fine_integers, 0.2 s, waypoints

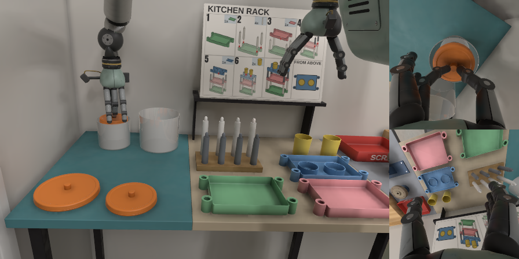R 404 76 313, 0 0 -100, 0 100 0, 126, tips 0 -75 145, 23 74 147, 0 74 147, -23 74 147. L 500 659 119, -3 0 -100, 86 51 -2, 10, tips 0 14 145, 23 -78 145, 0 -14 146, -23 -78 145. Base. Camera -333 287 400, 93 10 -35, 13 -99 5
40419,7578,31282,11,-31400,43,12610,0,-7529,14510,2303,7361,14675,0,7361,14675,-2303,7361,14675,50014,65862,11917,-15504,-27059,218,990,0,1365,14475,2303,-7751,14544,0,-1395,14579,-2303,-7763,14477,0,0,0

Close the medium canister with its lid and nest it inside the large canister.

40390,7531,31290,11,-31395,53,12610,0,-7528,14510,2303,7360,14675,0,7360,14675,-2303,7361,14675,49980,65815,10445,-15511,-27087,165,0,0,508,14077,2303,-7821,14479,0,-20,14025,-2303,-7769,14471,0,-13,1
